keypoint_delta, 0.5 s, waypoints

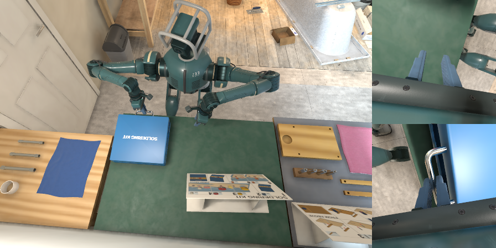R -260 957 567, 15 97 -18, -7 -17 -98, 10. L 46 893 465, -27 96 1, 8 1 100, 30. Base. Camera 1899, -1 89 45, 100 1 0

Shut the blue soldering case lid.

R500541499502500514502505522 L500500500 B500500500
